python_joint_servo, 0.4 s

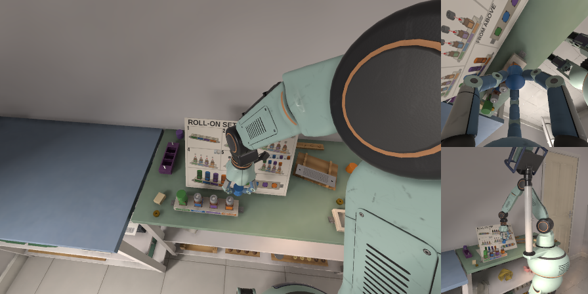R joints -28 22 122 -5 32 -154, 353 191 960, 0 -1 -100, -99 -11 1, 30, tips 0 -22 146, 21 12 147, -20 12 146. Torso joints 316. Base. Camera 44 218 1562, 62 7 -78, 11 -99 0
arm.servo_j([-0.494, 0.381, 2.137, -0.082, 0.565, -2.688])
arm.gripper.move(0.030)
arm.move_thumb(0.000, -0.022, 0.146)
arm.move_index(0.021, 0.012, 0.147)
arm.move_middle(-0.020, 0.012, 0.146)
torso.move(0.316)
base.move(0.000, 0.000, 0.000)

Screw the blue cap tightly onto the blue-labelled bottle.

arm.servo_j([-0.700, 0.443, 1.980, -0.077, 0.669, -2.766])
arm.gripper.move(0.015)
arm.move_thumb(0.000, -0.015, 0.144)
arm.move_index(0.011, 0.006, 0.143)
arm.move_middle(-0.012, 0.007, 0.143)
